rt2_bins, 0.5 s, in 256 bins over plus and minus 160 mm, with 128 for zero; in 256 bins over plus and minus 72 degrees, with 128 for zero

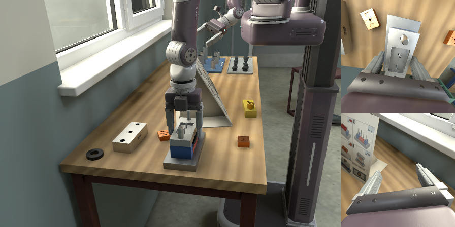R 348 -223 201, 68 59 -44, 73 -62 30, 94. L 279 492 75, 0 0 -100, -100 -2 0, 72. Base. Camera 104 1225 471, 26 -87 -41, -96 -26 -6

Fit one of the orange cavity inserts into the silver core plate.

0 128 128 128 128 128 128 0 128 128 148 128 128 128 60 128 128 128
